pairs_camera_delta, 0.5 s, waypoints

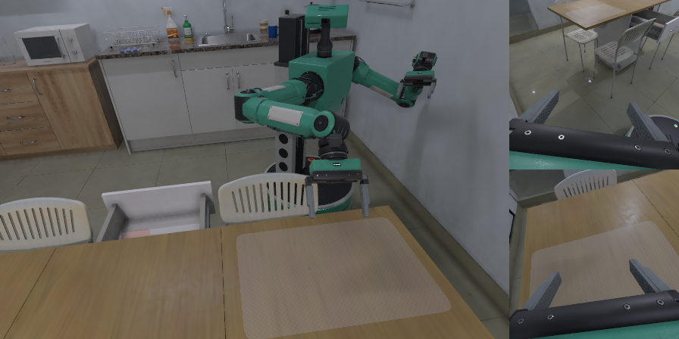R 191 98 667, 2 97 -25, -100 3 2, 110. L 687 -323 1270, -44 84 -32, -77 -17 61, 110. Camera 1347, -5 -84 -54

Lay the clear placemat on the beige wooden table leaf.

done
